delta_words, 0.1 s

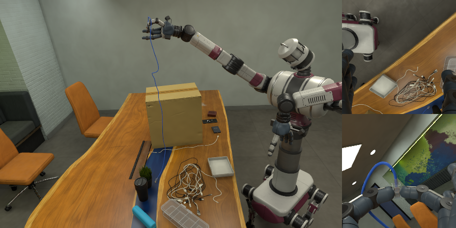R -141 132 1315, -94 -27 -19, -33 65 69, 6, tips 0 -15 129, 23 78 145, 0 9 131, -23 77 145. L 469 694 918, 0 100 0, -78 0 -63, 126, tips 0 76 145, 23 -74 147, 0 -74 147, -23 -74 147. Camera 1915, -4 46 89, 100 8 0

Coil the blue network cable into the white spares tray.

R left 9 down 32 near 1 tipnear 24 ccw 5 tipright 9 close 6t500510495i500499500m500485491r500500500 L right 0
